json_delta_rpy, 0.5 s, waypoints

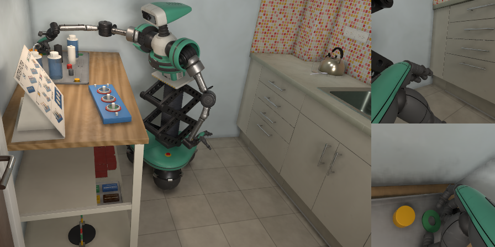R 633 -637 845, 1 -1 -100, 37 -93 1, 30, tips 16 16 107, 16 78 107, 6 43 74, -10 40 66, -21 39 60. L -112 350 433, -77 32 -55, 60 63 -48, 96, tips 15 12 123, 21 -106 124, 4 -106 125, -13 -107 122, -28 -104 102. Base. Camera 1341 1540 1532, -62 -63 -47, -75 66 12

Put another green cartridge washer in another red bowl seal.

{"right": {"position": {"x": 0.0, "y": 0.0, "z": -4.0}, "thumb": {"thumb_x": -0.1, "thumb_y": -0.2, "thumb_z": -0.1}, "middle": {"middle_x": 0.0, "middle_y": 0.2, "middle_z": -0.3}, "ring": {"ring_x": 0.0, "ring_y": 0.0, "ring_z": -0.5}, "little": {"little_x": 0.4, "little_y": 0.5, "little_z": -0.3}}, "left": {"position": {"x": -0.6, "y": 0.9, "z": -0.6}, "rotation": {"roll": -0.1, "pitch": 0.0, "yaw": -0.1}}, "base": {"forward": 0.1, "left": 0.5, "turn_left": 0.0}}
